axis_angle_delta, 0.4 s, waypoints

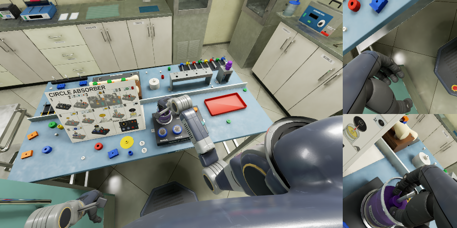R 521 -117 115, 8 2 -100, 96 27 8, 19, tips 15 30 125, 24 65 126, 6 63 125, -9 40 65, -21 39 60. L 157 252 93, -47 0 -88, -88 0 47, 40, tips 15 -19 124, 21 -74 125, 4 -74 126, -12 -75 122, -27 -77 109. Base. Head -18 56. Camera 98 -22 739, 53 -17 -83, -31 -95 0

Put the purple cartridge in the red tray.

right position: 0.0 0.0 -0.2; rotation: -0.01 0.00 1.00 6.9; gripper: 0.2; thumb: 0.0 0.4 -0.1; index: 0.0 -0.7 0.0; middle: 0.0 -0.2 0.0; ring: 0.0 0.0 0.0; little: 0.1 0.0 0.0
left position: 0.0 0.0 0.0; gripper: 4.0; thumb: 0.0 0.1 0.0; index: 0.0 0.1 0.0; middle: 0.0 0.0 0.0; ring: 0.0 0.0 0.0; little: 0.0 0.0 0.0
base: 0.0 0.0 0.0
